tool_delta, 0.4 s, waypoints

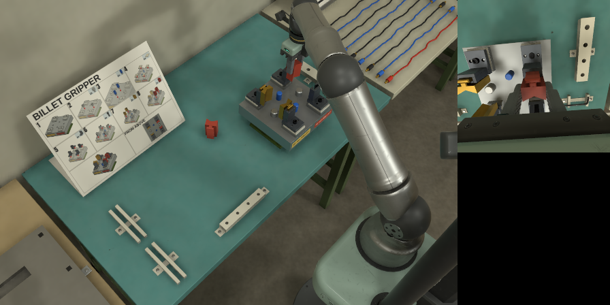R 210 1058 1058, -1 100 1, 71 0 71, 38. Base. Camera 1251, 0 82 57, 100 0 0

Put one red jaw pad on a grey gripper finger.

R499500523500500500490 B500500500
